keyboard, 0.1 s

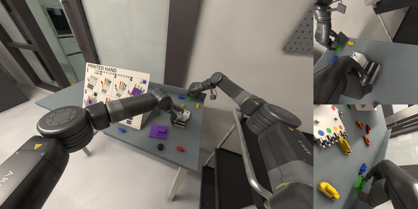R 272 422 641, 12 88 46, -97 0 26, 15, tips 15 25 124, 15 66 125, 7 43 69, -10 41 61, -21 39 55. L 117 444 402, 1 100 1, -82 1 -58, 5, tips 15 -32 125, 15 -62 125, 6 -44 74, -10 -40 66, -21 -40 60. Base. Head -14 32. Camera 470, 2 62 78, 100 -3 0

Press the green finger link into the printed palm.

R> a2 r4 s3 e7 x15 thumb 0 -2 1 index 0 2 0 middle 0 0 -1
